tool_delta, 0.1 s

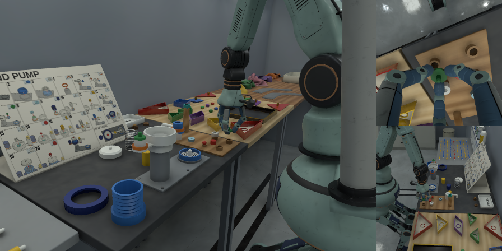R 157 311 916, 0 100 0, -99 0 -10, 22, tips 0 -19 146, 16 9 146, -16 10 146. Base. Camera 376, 1 31 95, 100 -4 0

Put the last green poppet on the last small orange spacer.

R527531471500501493485t500509496i489494495m511493495 B500500500
